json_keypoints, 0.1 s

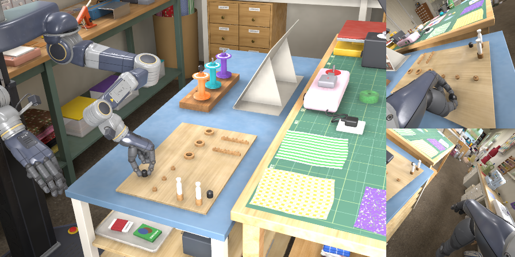R 457 -258 173, 0 0 -100, 100 0 0, 96, tips 15 -12 123, 21 106 124, 4 106 125, -13 107 122, -28 104 102. L 512 56 25, 13 -12 -98, -72 -70 0, 6, tips 15 -31 124, 16 -59 125, 6 -44 70, -10 -40 62, -21 -39 56. Base. Camera 1282 -827 808, -48 73 -48, 85 53 -5
{"right": {"points": [457.4, -258.7, 292.5, 399.1, -258.5, 172.6, 515.1, -258.5, 172.4], "thumb": [15.0, -11.9, 123.1], "index": [21.1, 105.6, 124.2], "middle": [4.0, 106.2, 125.3], "ring": [-12.5, 106.7, 121.6], "little": [-28.2, 104.4, 102.2]}, "left": {"points": [496.5, 70.7, 142.8, 502.4, 47.1, 24.6, 520.7, 64.9, 24.7], "thumb": [15.0, -31.0, 124.1], "index": [15.7, -59.0, 125.3], "middle": [5.9, -44.1, 70.5], "ring": [-9.6, -40.1, 61.8], "little": [-20.6, -39.1, 56.0]}, "base": [0.0, 0.0, 0.000]}

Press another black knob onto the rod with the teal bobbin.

{"right": {"points": [457.3, -258.5, 292.5, 399.1, -258.4, 172.6, 515.1, -258.4, 172.5]}, "left": {"points": [496.9, 71.1, 149.1, 504.8, 49.3, 31.0, 519.1, 63.3, 31.0], "thumb": [17.0, -46.1, 120.1], "index": [17.5, -45.9, 120.7], "middle": [5.9, -44.1, 67.5], "ring": [-9.6, -40.1, 58.8], "little": [-20.1, -39.9, 54.3]}}
